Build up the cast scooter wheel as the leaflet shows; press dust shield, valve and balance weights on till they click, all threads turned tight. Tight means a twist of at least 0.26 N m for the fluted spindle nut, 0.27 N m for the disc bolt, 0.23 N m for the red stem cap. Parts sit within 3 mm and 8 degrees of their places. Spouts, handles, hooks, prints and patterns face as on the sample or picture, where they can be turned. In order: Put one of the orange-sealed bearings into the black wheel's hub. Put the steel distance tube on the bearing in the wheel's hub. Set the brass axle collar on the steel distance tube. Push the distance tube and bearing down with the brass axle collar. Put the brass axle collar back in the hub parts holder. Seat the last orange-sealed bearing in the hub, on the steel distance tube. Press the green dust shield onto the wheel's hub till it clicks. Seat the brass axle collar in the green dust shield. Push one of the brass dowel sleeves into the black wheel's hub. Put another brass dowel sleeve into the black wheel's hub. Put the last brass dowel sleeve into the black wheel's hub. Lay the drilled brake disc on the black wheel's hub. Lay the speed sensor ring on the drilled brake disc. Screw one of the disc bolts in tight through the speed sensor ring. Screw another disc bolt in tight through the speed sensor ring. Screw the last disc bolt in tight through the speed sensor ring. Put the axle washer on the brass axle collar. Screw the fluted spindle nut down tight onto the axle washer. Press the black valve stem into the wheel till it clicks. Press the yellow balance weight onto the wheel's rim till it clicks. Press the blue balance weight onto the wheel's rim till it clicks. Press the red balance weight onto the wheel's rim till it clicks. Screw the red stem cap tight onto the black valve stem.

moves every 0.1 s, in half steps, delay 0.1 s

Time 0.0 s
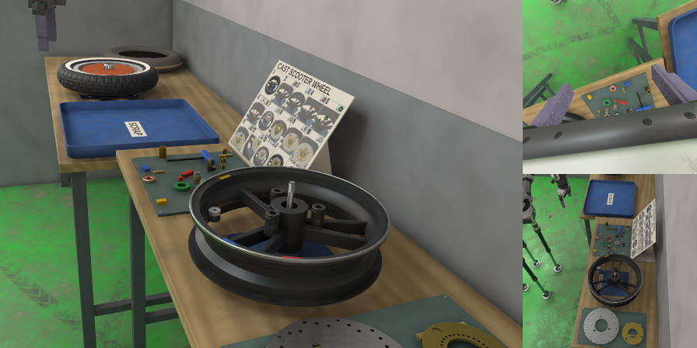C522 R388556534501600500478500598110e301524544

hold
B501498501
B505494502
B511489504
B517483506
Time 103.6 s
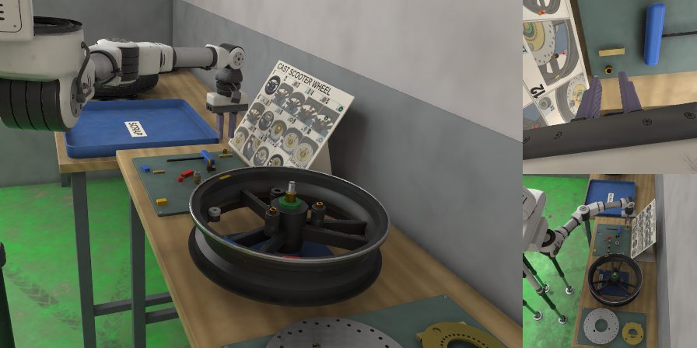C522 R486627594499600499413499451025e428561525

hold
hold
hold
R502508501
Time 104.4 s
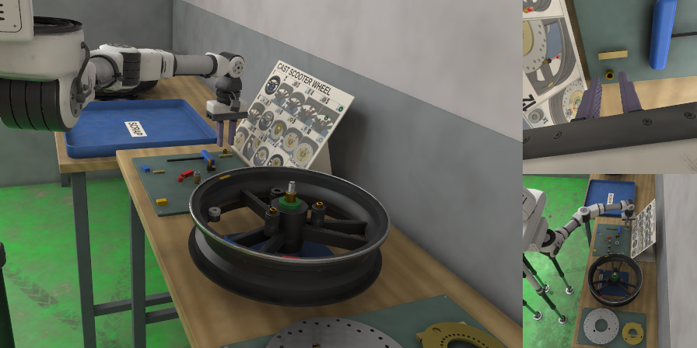C522 R486632594499600500413500451025e428564525

R502514501
R500506500
hold
hold
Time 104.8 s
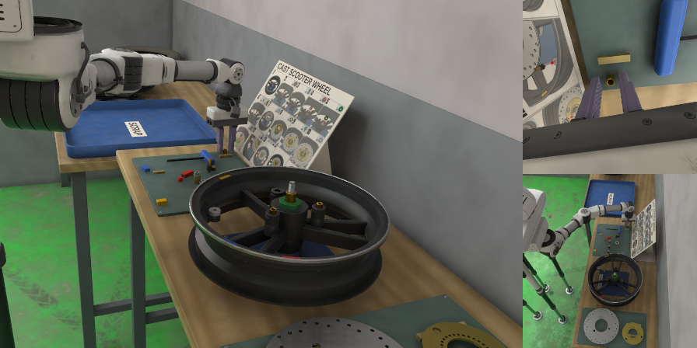C522 R486635594499600500413500451025e429565525

R500500500500500500475
hold
hold
hold
hold
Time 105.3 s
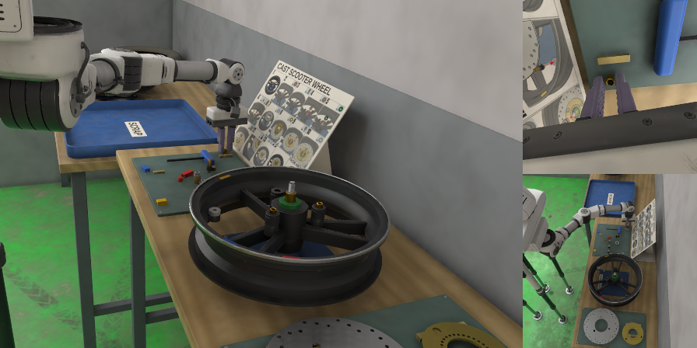C522 R486635594499600500413500451011e429565525

hold
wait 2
R500488500
R500470500
R500444494
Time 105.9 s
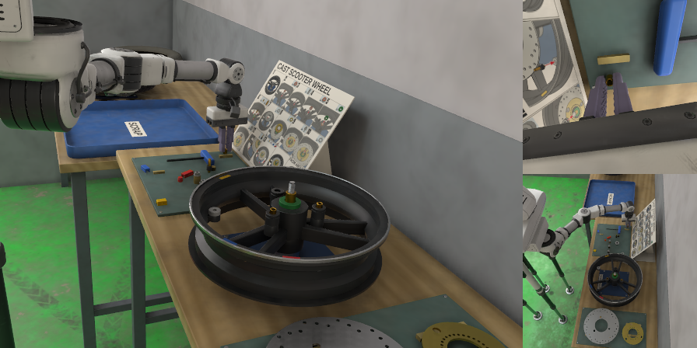C522 R486633594499600500413500451010e428564525

R504424484
R509420460
R516428435
R521450416
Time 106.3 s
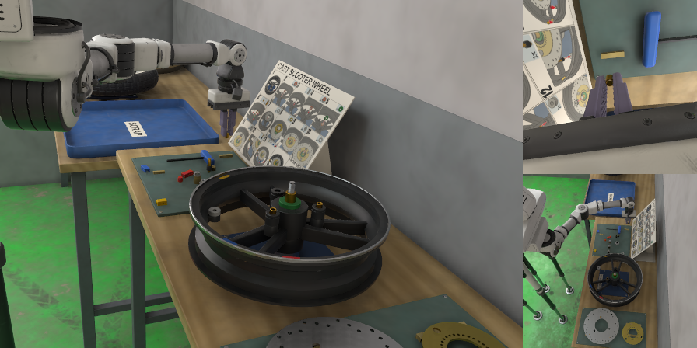C522 R488618588500600501413500451010e420555526

R524470404
R526480399e463492497
R526482397e475496499
R526482397
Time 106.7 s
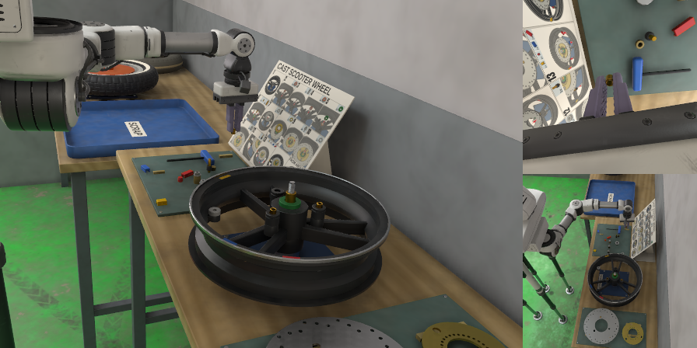C522 R493611567500600501413500451010e412552525

R526482397
R526486397
R528482397
R528482397
